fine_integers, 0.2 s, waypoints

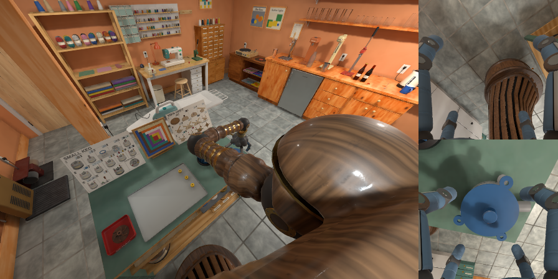R 548 -656 914, 0 0 -100, -46 -89 0, 150, tips 0 -85 179, 84 0 179, 0 85 179, -85 0 179. L 49 563 867, 0 0 -100, 97 23 0, 195, tips 0 110 179, 110 0 179, 0 -110 179, -110 0 179. Base. Head -36 46. Camera 98 -48 1791, 56 -41 -72, -59 -81 0
54811,-65609,91408,-30474,7458,50,14959,0,-8469,17894,8435,14,17883,-7,8451,17880,-8453,-11,17903,4949,56252,86688,-19546,-24595,-69,19540,0,10975,17884,10983,4,17879,0,-10968,17887,-10979,2,17881,0,0,0,-6295,8001

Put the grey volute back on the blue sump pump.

55005,-65751,88216,-30472,7456,54,15016,0,-8515,17885,8514,14,17871,-7,8490,17877,-8493,-11,17900,4952,56338,86633,-19610,-24524,56,19540,0,10975,17884,10983,4,17879,0,-10968,17887,-10979,2,17881,7,10,0,-6291,8002
